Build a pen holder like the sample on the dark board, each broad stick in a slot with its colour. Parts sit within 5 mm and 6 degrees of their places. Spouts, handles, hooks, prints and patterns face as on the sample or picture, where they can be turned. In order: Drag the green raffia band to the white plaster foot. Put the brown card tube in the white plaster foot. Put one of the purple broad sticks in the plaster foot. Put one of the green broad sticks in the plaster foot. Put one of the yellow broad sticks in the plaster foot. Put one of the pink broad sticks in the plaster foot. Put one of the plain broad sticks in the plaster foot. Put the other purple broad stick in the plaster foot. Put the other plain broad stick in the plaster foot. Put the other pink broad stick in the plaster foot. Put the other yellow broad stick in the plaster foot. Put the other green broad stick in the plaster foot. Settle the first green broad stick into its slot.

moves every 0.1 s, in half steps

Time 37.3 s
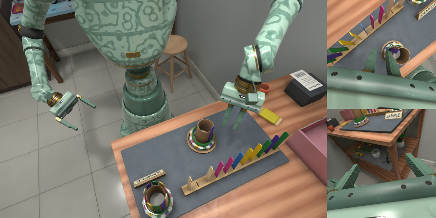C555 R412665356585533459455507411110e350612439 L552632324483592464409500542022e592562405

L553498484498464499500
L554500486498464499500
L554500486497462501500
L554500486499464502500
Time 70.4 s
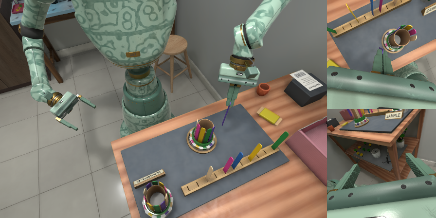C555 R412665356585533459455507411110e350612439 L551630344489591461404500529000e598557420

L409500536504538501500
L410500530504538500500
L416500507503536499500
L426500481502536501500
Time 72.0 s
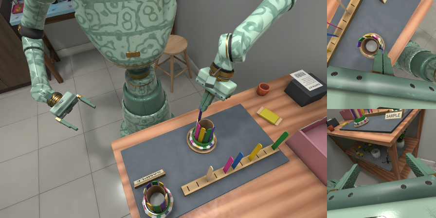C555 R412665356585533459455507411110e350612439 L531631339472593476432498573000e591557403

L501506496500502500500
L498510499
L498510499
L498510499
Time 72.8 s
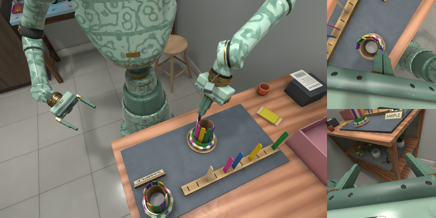C555 R412665356585533459455507411110e350612439 L530636339472593476433498574000e590559401

L498510499
L500510500
L500510500e499498497
L500510500e499498497
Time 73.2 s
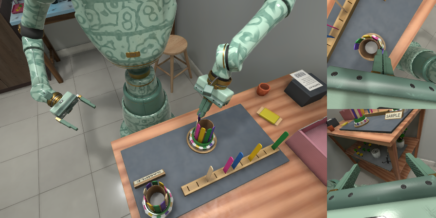C555 R412665356585533459455507411110e350612439 L530638338472593476433498574000e590559401

L500510500e499500497
L500510500
L500510500
L500510500
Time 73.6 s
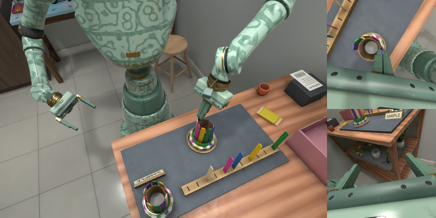C555 R412665356585533459455507411110e350612439 L530641338472593476432498574000e589560400

L500510500
L499508502
L499504502
L500500500
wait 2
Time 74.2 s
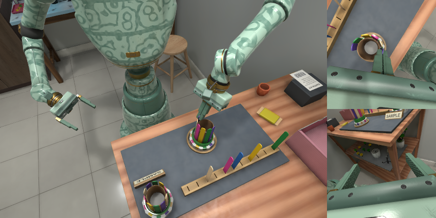C555 R412665356585533459455507411110e350612439 L530642338472593476433498574000e589561399

L500500500500500500522
hold
hold
hold
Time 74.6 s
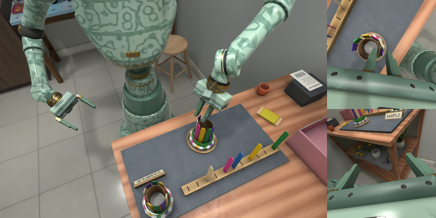C555 R412665356585533459455507411110e350612439 L530642338472593476433498574022e589561399

L500482500500494500500
L501448498498480499500
L500438487498470499500
L503464465498466499500
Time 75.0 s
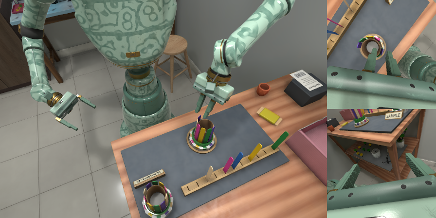C555 R412665356585533459455507411110e350612439 L530634337475593472423499564022e590558401

L503488446499466502500
L502496439497466501500
L503496441498464499500
L502496443498462499500
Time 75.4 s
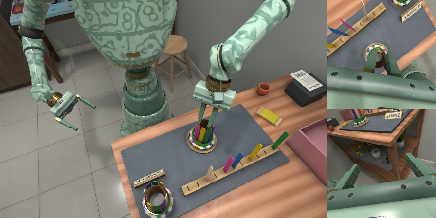C555 R412665355585533459455507411110e350612439 L531632324484593466409499541022e585558394

L502498443498464499500
L503500441496464499500e467500462
L505500442496464499500e463498461
L505498442496464500500
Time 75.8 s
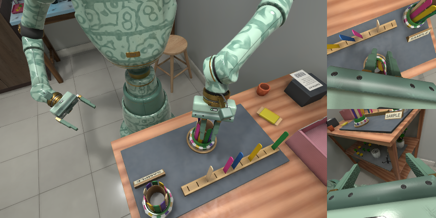C555 R412665356585533459455507411110e350612439 L532632311495592462401500514022e578559385

L504500444497464501500
L504506444498464499500
L503510446498464499500
L504512450496464499500
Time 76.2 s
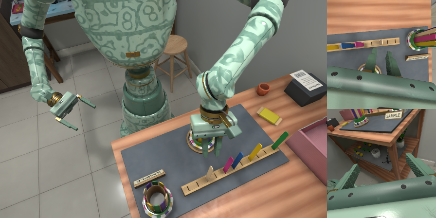C555 R412665356585533459455507411110e350612439 L533634299506592461401500486022e568561377

L503520463496464499500
L504540484498466499500
L503548497498472499500
L501538503
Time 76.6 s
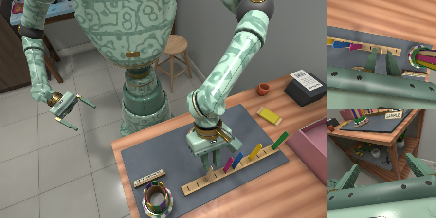C555 R412665356585533459455507411110e350612439 L534641294516591462408501462022e560566372

L501520503
L501508503
L500500500
hold
hold
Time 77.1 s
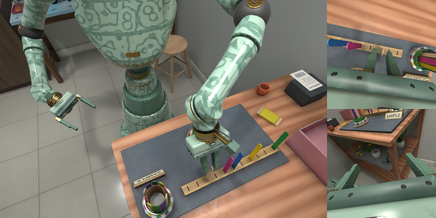C555 R412665356585533459455507411110e350612439 L534644294517591462408501461022e559568372

hold
hold
hold
L501498503
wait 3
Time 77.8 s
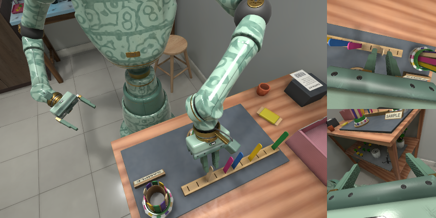C555 R412665356585533459455507411110e350612439 L534644294517591462408501461022e559568372

L500498500500498500478
hold
L500500500
hold
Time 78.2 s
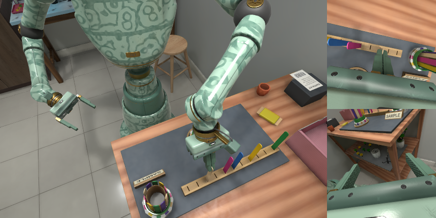C555 R412665356585533459455507411110e350612439 L534644294517591462408500460000e559568372

L501482503500504500500
L501442503500510500500
L497424520501516498500
L490442556503524499500
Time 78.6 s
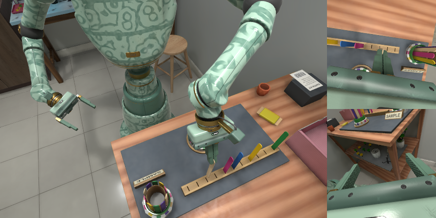C555 R412665356585533459455507411110e350612439 L533632297513591461405500469000e564562374

L500468579502528501500
L530488584502528501500
L554498582504528501500
L562502581504528501500e572488581
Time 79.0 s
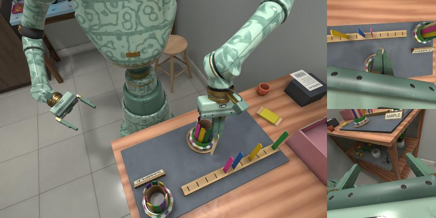C555 R412665356585533459455507411110e350612439 L541630315504591460400500490000e580558387

L556502583502528501500
L537502582502528501500
L514504570502528501500
L489506545502530501500
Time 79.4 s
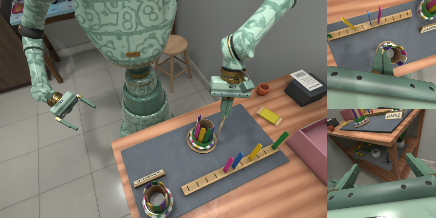C555 R412665356585533459455507411110e350612439 L547630331495592460401499512000e592556405

L479508522504524501500
L488504508
hold
hold
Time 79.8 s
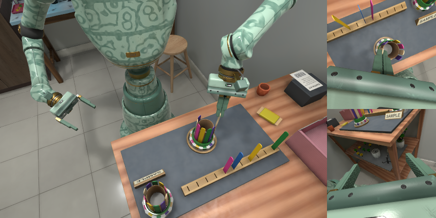C555 R412665356585533459455507411110e350612439 L544631333491592462402499520000e593557406

L500500500
hold
hold
L498500499
hold
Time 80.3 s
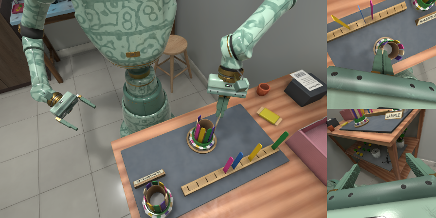C555 R412665356585533459455507411110e350612439 L544631333491592462402498519000e593557405

hold
L499500502
hold
hold
L496500499501500498500
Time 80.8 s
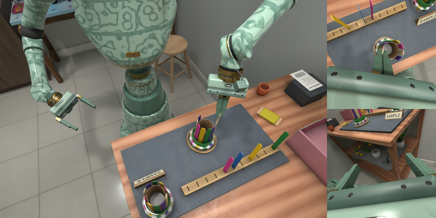C555 R412665356585533459455507411110e350612439 L544631333491592462402499519000e592557405

L492502499501502496500
L492504499
L494506498
L499508497
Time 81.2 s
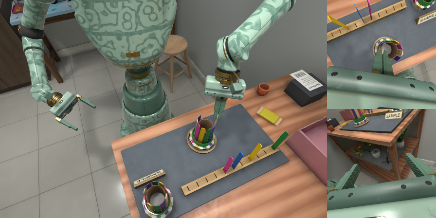C555 R412665356585533459455507411110e350612439 L542632332492592463402500520000e591557403

L501510498
L500510500
L500510500
L500510500
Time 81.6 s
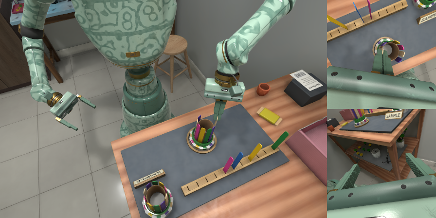C555 R412665356585533459455507411110e350612439 L543635332492592463402500520000e591558403

L499510497
L499510497
L500510500
L500510500
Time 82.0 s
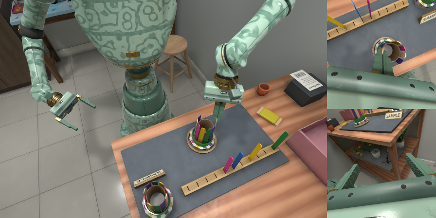C555 R412665356585533459455507411110e350612439 L543637332492592463402500520000e591559402

L500510500
L500510500
L500510500
L500510500
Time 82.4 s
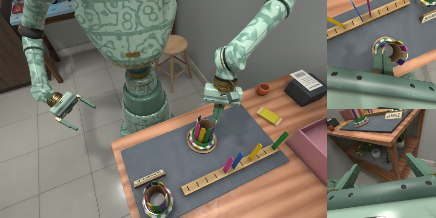C555 R412665356585533459455507411110e350612439 L542640332492592463402500520000e590561402

L500510500
L500510500
L500510500
L500508500
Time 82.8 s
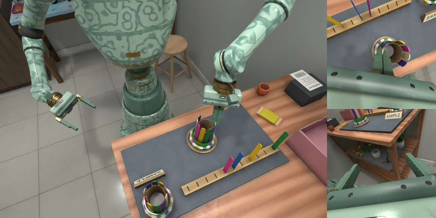C555 R412665356585533459455507411110e350612439 L543642332492592463402500520000e590562401

hold
hold
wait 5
L500500500500500500522
hold
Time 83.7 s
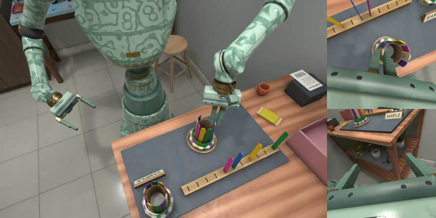C555 R412665356585533459455507411110e350612439 L543642332492592463402500520022e590562401

hold
hold
L499496502
L500470500500494500500
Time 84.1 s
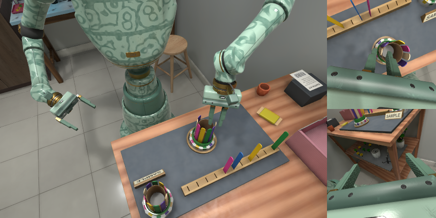C555 R412665356585533459455507411110e350612439 L542641332493593463402500520022e590562401

L503438499500484500500
L507446477500476500500
L511474447498472499500
L514490428498470499500
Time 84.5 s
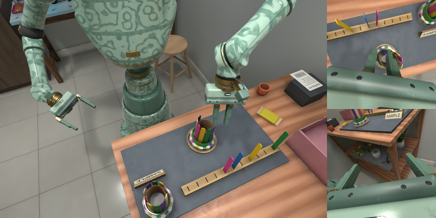C555 R412665356585533459455507411110e350612439 L544632324500592461400500501022e589559398

L517496427498470499500
L517498427496470500500
L516502429496470500500
L516510434498470499500e456506452
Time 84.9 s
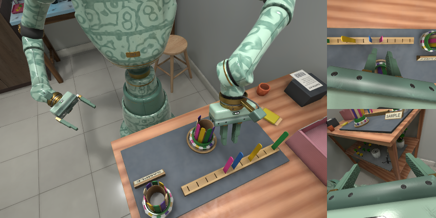C555 R412665356585533459455507411110e350612439 L548633308509592461403500478022e581560388

L514518439498470499500
L510532461496474499500
L505548487496478499500
L503546499
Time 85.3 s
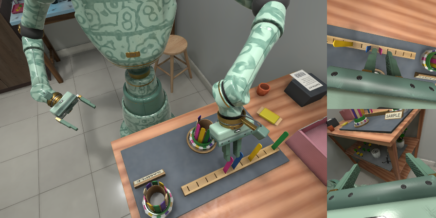C555 R412665356585533459455507411110e350612439 L550641301516591462408500460022e573564381

L501530503498496499500
L501516503
hold
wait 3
L500498500
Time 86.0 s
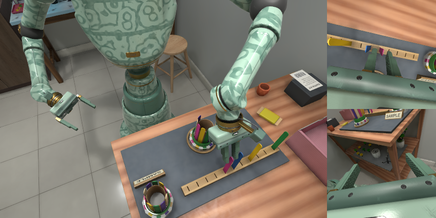C555 R412665356585533459455507411110e350612439 L550644301517591462409500460022e572567381

L502496501
hold
hold
L500500500500500500478
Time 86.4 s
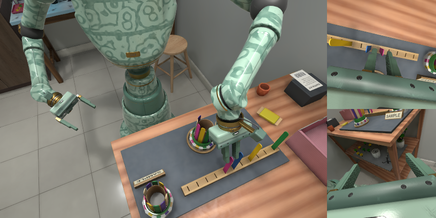C555 R412665356585533459455507411110e350612439 L551644301517591462409500460022e572567381

hold
hold
hold
L501496503
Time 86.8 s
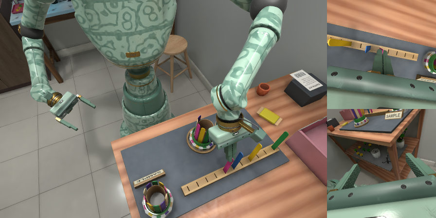C555 R412665356585533459455507411110e350612439 L550644301517591462408500460000e572567381

L501466503
L500428506
L490428533502500501500
L480454565504500501500
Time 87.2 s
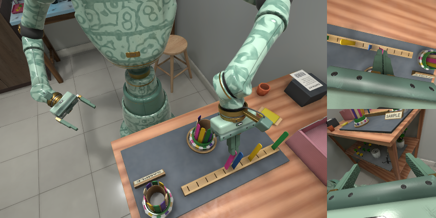C555 R412665356585533459455507411110e350612439 L549632304516591462408500460000e576561383

L489478586
L503494593502498501500
L514500595502498501500e547488558
L513502597e542488559
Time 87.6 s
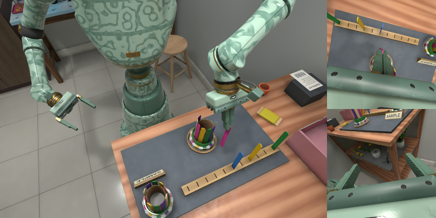C555 R412665356585533459455507411110e350612439 L549629323516591463409500459000e586557394

L497502588504500501500
L478502575
L468504546
L465508515502498501500
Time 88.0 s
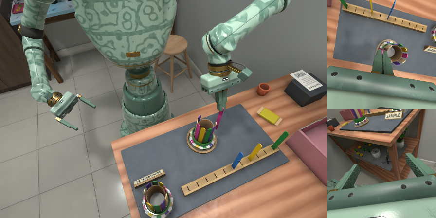C555 R412665356585533459455507411110e350612439 L546629339516592464409500459000e590557401

L475508499
L490502498502500501500
hold
hold
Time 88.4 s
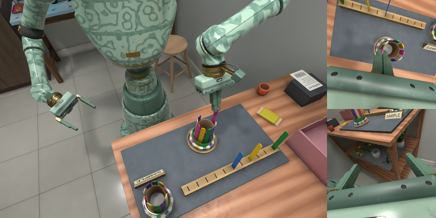C555 R412665356585533459455507411110e350612439 L542630339516592465409500459000e588557398

L500500500
L497502497
L494502493503500499500
L492502493
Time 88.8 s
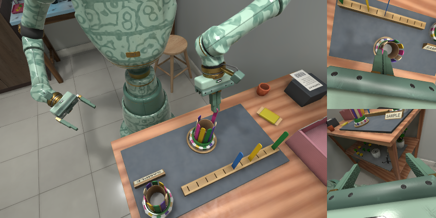C555 R412665356585533459455507411110e350612439 L542631338516593466409500459000e588557397

L496504494
L499508497
L503510499
L503510499
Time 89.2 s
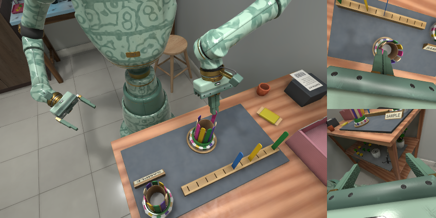C555 R412665356585533459455507411110e350612439 L541632337516593466409501459000e587558396

L501510498
L501510498
L503510499
L503510499
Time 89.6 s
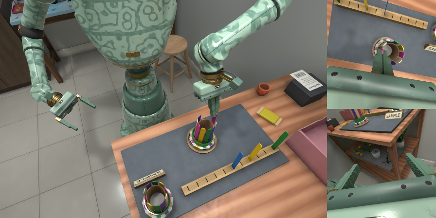C555 R412665356585533459455507411110e350612439 L542635336516593466409501458000e586559395

L501510498
L501510498
L500510500
L500510500
